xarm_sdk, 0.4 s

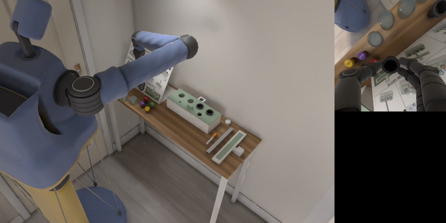R 741 -56 124, 1 1 -100, 85 52 1, 41, tips 0 -33 176, 15 31 178, -15 31 178. Base. Camera -536 -935 1441, 61 32 -72, 47 -88 0
arm.set_servo_cartesian([741.0, -56.3, 124.3, 179.3, -0.4, 121.3])
arm.set_gripper_position(231)
arm.move_thumb(0.0, -33.0, 176.4)
arm.move_index(15.2, 31.2, 178.3)
arm.move_middle(-15.2, 30.8, 178.1)
base.move(0.0, 0.0, 0.0)

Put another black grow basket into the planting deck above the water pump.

arm.set_servo_cartesian([741.6, -155.3, 148.2, 179.6, -0.1, 126.9])
arm.set_gripper_position(148)
arm.move_thumb(0.0, -24.5, 174.5)
arm.move_index(15.2, 23.6, 176.5)
arm.move_middle(-15.2, 25.1, 177.1)
base.move(0.0, -0.1, 0.0)
